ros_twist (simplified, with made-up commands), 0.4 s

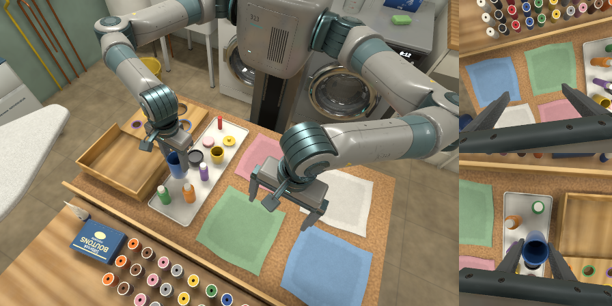R 645 -34 912, 0 0 -100, 0 -100 0, 55. L 658 308 1003, 0 0 -100, 0 -100 0, 128. Base. Camera 921 319 1585, -49 -29 -82, -53 85 2

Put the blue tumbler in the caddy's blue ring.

right_twist: {linear: {x: -0.124, y: -0.088, z: 0.065}, angular: {x: 0.00, y: 0.00, z: 0.00}}
right_gripper: {position: 0.052}
left_twist: {linear: {x: 0.000, y: 0.000, z: 0.000}, angular: {x: 0.00, y: 0.00, z: 0.00}}
left_gripper: {position: 0.128}
cmd_vel: {linear: {x: 0.000, y: 0.000}, angular: {z: 0.000}}
